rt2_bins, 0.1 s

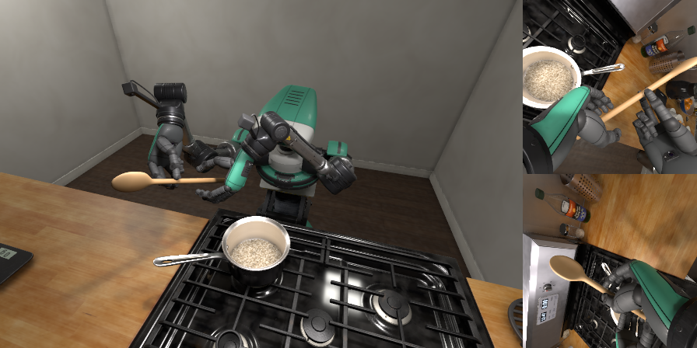R 717 -151 298, 61 74 -28, 31 -55 -78, 7, tips 16 37 124, 24 60 125, 6 59 125, -10 42 56, -22 42 51. L 650 -126 249, 4 -94 -33, -66 -28 70, 42, tips 15 -18 124, 21 -75 125, 4 -75 126, -12 -76 122, -27 -78 109. Camera 1096 149 627, -79 -22 -58, -27 96 1

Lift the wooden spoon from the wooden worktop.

0 128 128 128 128 128 128 255 128 128 128 128 128 128 128 128 128 128 128 128 128 128 128 128 122 126 128 128 128 144 128 128 128 128 128 128 128 128 128 128 128 128 128 128 128
